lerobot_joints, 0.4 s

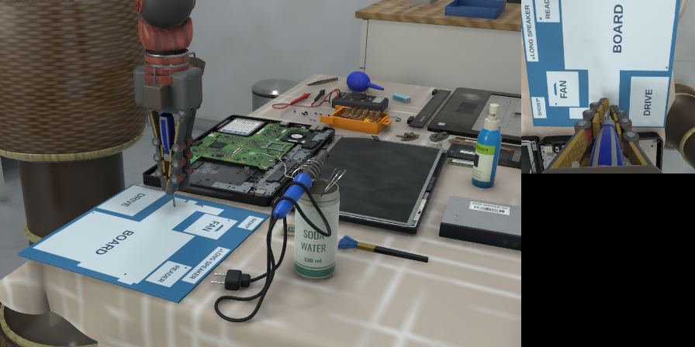R joints 62 36 36 83 -1 26 52, 301 -506 54, -1 0 -100, -92 40 1, 13. Torso joints 265. Base. Camera 416 -1443 457, 2 92 -39, 100 -2 1
{"j1.pos": 61.8, "j2.pos": 36.0, "j3.pos": 35.6, "j4.pos": 82.9, "j5.pos": -0.5, "j6.pos": 25.6, "j7.pos": 52.3, "grip.pos": 10, "t1.pos": 264.9, "forward.pos": 0.0, "left.pos": 0.0, "turn_left.pos": 0.0}

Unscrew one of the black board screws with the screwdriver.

{"j1.pos": 61.8, "j2.pos": 37.7, "j3.pos": 36.2, "j4.pos": 82.1, "j5.pos": -0.1, "j6.pos": 24.4, "j7.pos": 51.9, "grip.pos": 8, "t1.pos": 264.6, "forward.pos": 0.0, "left.pos": -0.1, "turn_left.pos": 0.0}
